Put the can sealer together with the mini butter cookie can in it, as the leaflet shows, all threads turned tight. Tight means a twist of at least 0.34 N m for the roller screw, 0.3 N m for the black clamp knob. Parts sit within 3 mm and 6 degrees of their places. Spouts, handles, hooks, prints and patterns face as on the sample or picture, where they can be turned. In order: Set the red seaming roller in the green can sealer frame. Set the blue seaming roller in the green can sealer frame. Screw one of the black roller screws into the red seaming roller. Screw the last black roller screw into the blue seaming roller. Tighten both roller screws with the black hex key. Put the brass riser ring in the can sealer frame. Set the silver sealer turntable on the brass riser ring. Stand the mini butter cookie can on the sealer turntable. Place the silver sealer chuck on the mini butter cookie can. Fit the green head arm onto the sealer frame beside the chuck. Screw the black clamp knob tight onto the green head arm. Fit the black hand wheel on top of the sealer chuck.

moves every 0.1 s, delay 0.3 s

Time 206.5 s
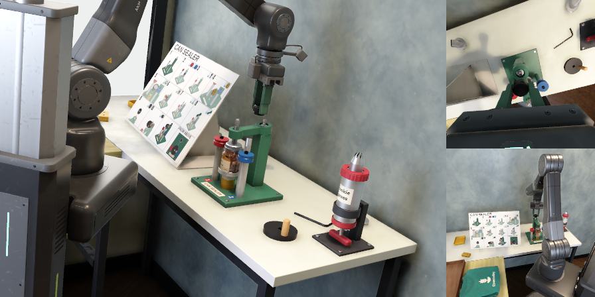C519 R539605638500600500537500407032e469492610

R508505503
R505505502500500499500
R501506500
R499506499
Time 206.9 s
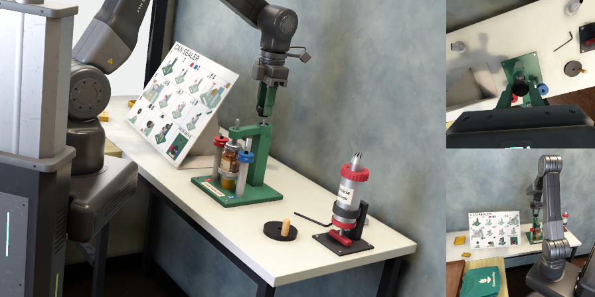C519 R542606639500600500537500407032e471494611

R499507499
R499506500
R499505500
hold
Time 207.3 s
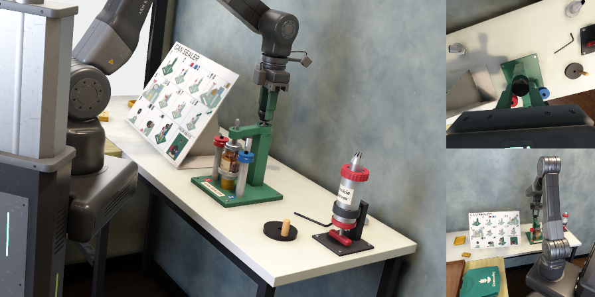C519 R543609639501600500537500407032e473495612

hold
R499501499500523500500
R499501499501547500500
R499501499501555500500
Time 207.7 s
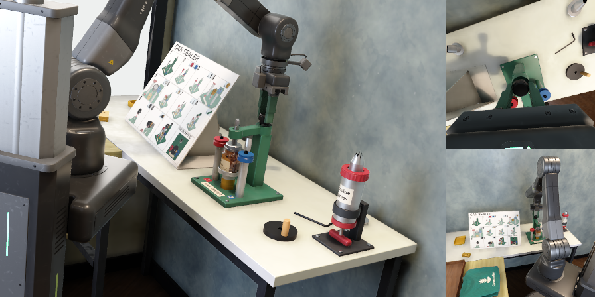C519 R544611640501600500537500407032e474495613

R499501499501556500500
R499501499501556500500
R499501499501556500500
R499501499501556499500
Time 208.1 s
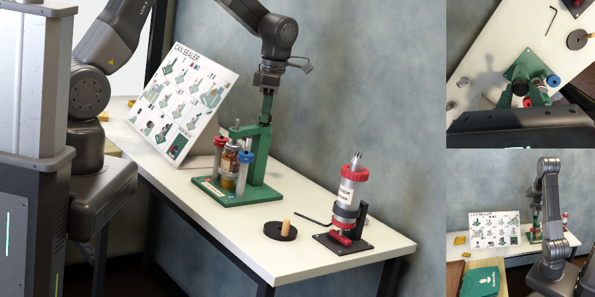C519 R544611640501600500474500404032e474496613

R499501499501556499500
R499500499501556499500
R498500499501557499500
R498500499501557499500
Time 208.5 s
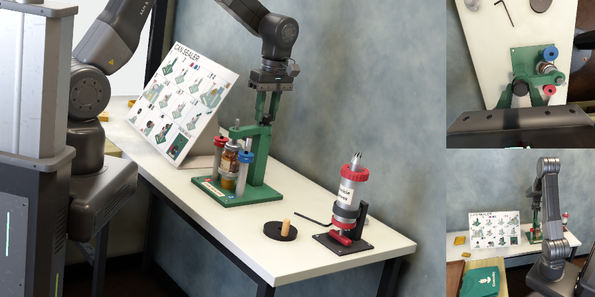C519 R544611640500600499411500455032e475496613

R498500498501556499500
R498500498501556499500
R498500498501556499500
R498500498500556499500
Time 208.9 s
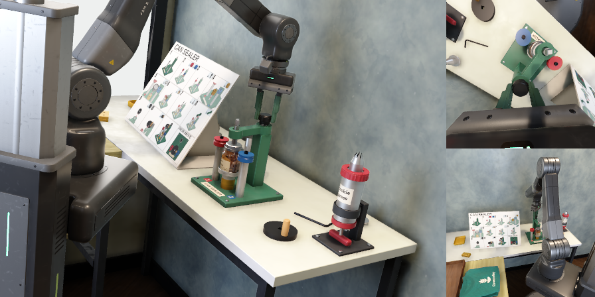C519 R544611640500600500407500536032e475496613

R498500499500556499500
R498500499500556500500
R498500499500557500500
R498500499500557500500
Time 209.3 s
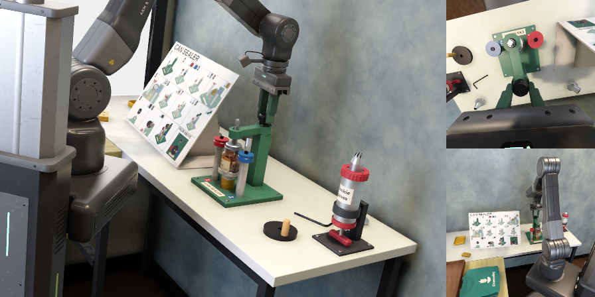C519 R544611640501600500464500593032e475496613

R498500499501555500500
R498500499501555500500
R498500499501556500500
R498500500501556500500
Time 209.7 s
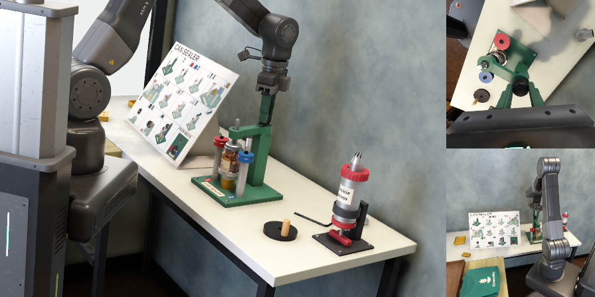C519 R544611640501600500546500589032e475496613

R498500500501555499500
R498500500501555499500
R498500500501556499500
R498500500501556499500
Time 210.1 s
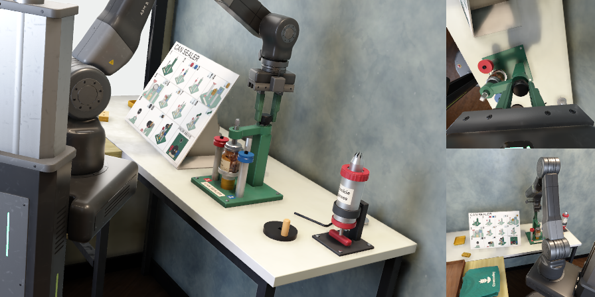C519 R544611639500600499597500525032e475496613

R498500500501552499500
R499500500501532499500
R499500500500511499500
R499500500500502499500
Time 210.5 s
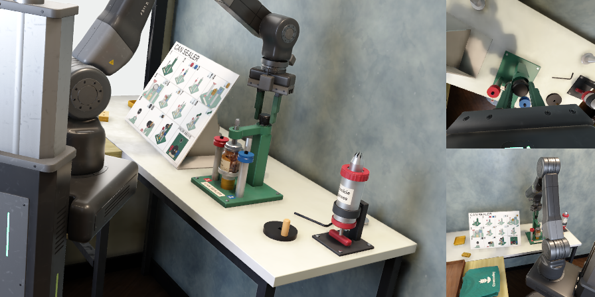C519 R544611639500600500584500446032e475496613

hold
R499500500500500499510
R499500500500500499509
hold
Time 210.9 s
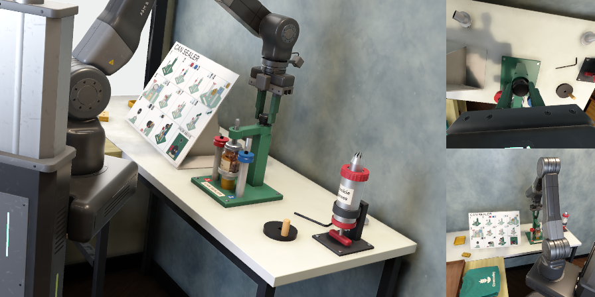C519 R544611639500600500572500431032e475496613

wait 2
R499499499
R499499499500496499500
R499499499500475500500
R499499500500452500500
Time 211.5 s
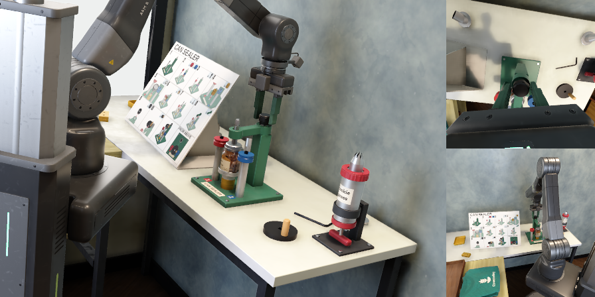C519 R543611640500600500572500431041e475496613

R499499500500442500500
R499499500499441500500
R499499499499441500500
R499499499500441500500
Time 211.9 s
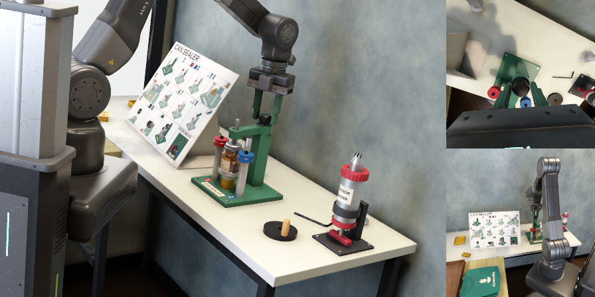C519 R544611639501600500592499461041e475496613

R499499499500441500500
R499499500499440500500
R499500500499440500500
R499500500500441500500
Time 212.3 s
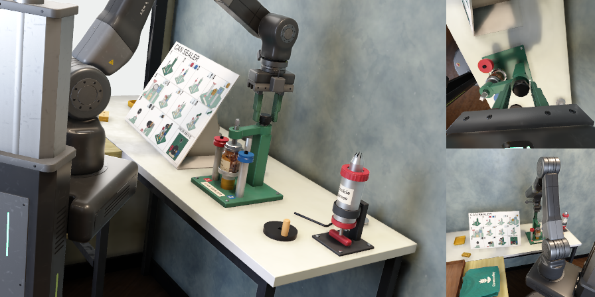C519 R544611639501600500588499548041e475496613

R499499499500441500500
R499499499499440500500
R499499500499440500500
R499499500499441500500
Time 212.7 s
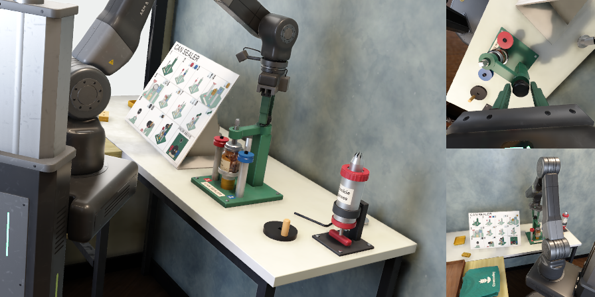C519 R544611640501600500518500598041e475496613

R499499500500441500500
R499500500500441500500
R499500499499441500500
R499499499499440500500
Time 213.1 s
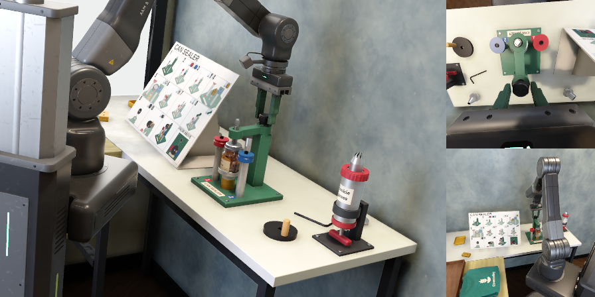C519 R544611639501600500434501575041e475496613

R499499500499440500500
R499499500500441500500
R499499500500441500500
R499499499500445500460
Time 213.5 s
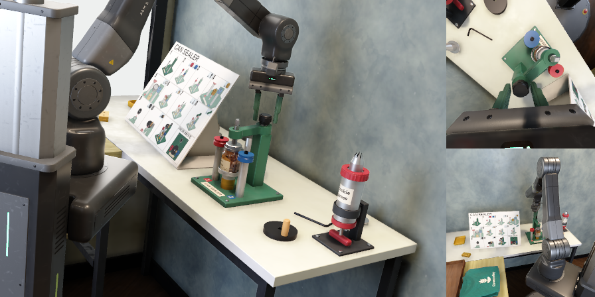C519 R544611639501600500400501495041e475496613

R499499499500465500500
R499500499500487499500
hold
R498499500
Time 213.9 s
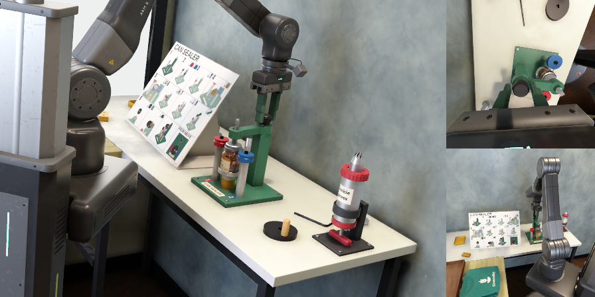C519 R544611640500600500439500421041e475496613

hold
R498499500500505500500
R498499500500525500500
R498499500500547500500
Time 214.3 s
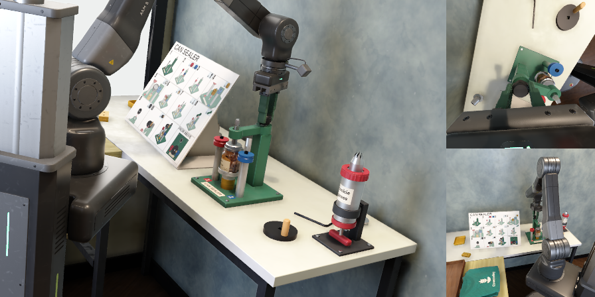C519 R544611639501600500449501414033e475496613

R498499500501558500500
R498499500501560500500
R499499500501561500500
R499499500501560500500
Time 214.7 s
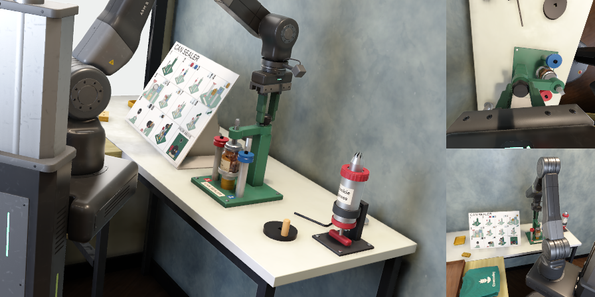C519 R544611639501600500422501438033e475496613

R499499500501560499500
R499499500501560499500
R499499500501559499500
R500499500501559499500
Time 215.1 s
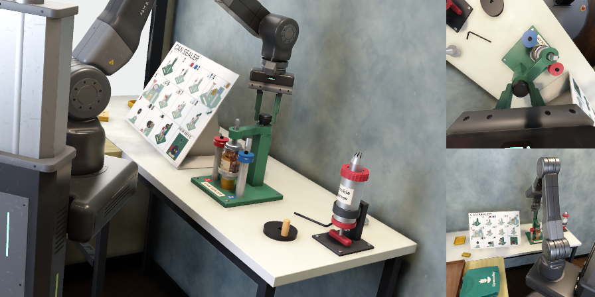C519 R544611639500600499403501523033e475496613

R500499500501560499500
R500499500501560499500
R500499500501559499500
R500499499501559499500
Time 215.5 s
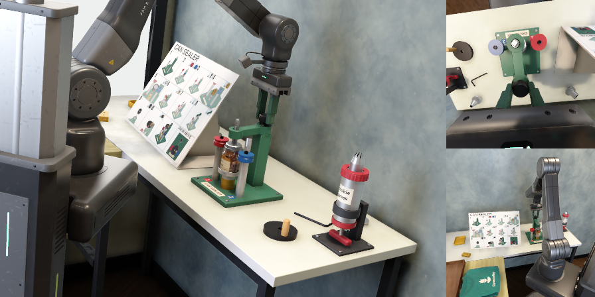C519 R543611639500600500457500590033e475496613

R500499499501560498500
R500499499500560498500
R500499499501559499500
R500499499501559499500
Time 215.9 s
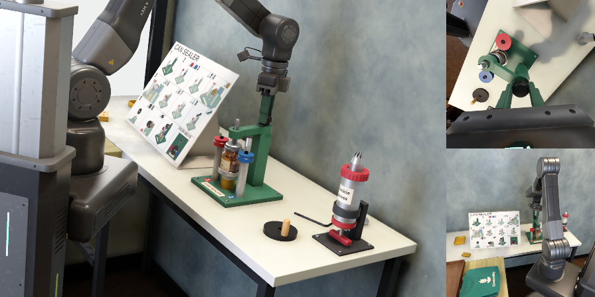C519 R543611640500600500544500590033e475496613

R499499499500560499500
R499499498500560499500
R499499498500560498500
R499499498500555499500
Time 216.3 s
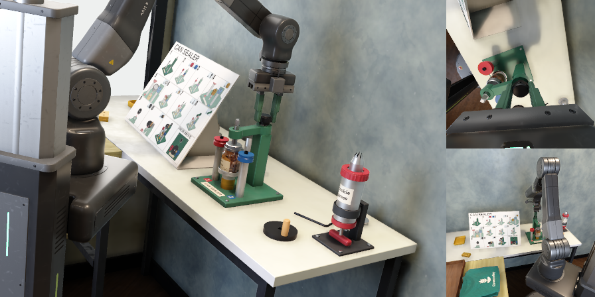C519 R544611640500600500598500522033e475496613

R499499498500534499500
R499499498500513499500
hold
hold
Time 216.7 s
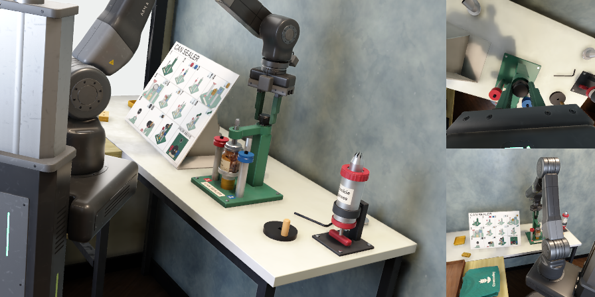C519 R544611640500600500579500439033e475496613

R498499499499499499510
R498499499499499499508
hold
hold
